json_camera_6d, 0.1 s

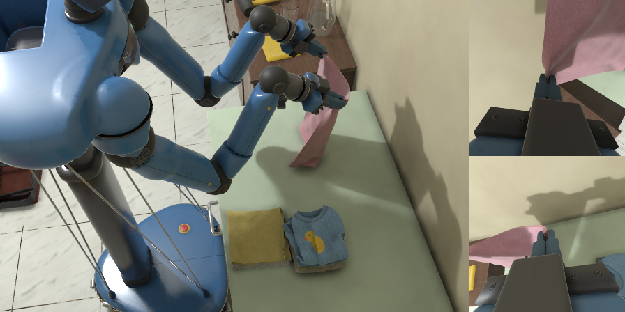R 282 -145 1327, 83 18 53, 14 85 -50, 6. L 254 -307 1446, 79 27 55, -59 53 60, 4. Base. Camera 2172, -5 -58 -81
{"right": {"position": [0.282, -0.145, 1.327], "rotation": [0.547, -0.489, -0.680, 0.137, 0.853, -0.503], "gripper": 0.006}, "left": {"position": [0.254, -0.307, 1.446], "rotation": [0.128, 0.802, -0.584, -0.595, 0.533, 0.602], "gripper": 0.004}, "base": [0.000, 0.000, 0.000]}

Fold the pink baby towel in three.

{"right": {"position": [0.285, -0.168, 1.302], "rotation": [0.503, -0.499, -0.706, 0.133, 0.851, -0.507], "gripper": 0.007}, "left": {"position": [0.257, -0.331, 1.421], "rotation": [0.128, 0.802, -0.584, -0.549, 0.548, 0.632], "gripper": 0.001}, "base": [0.000, 0.000, 0.000]}
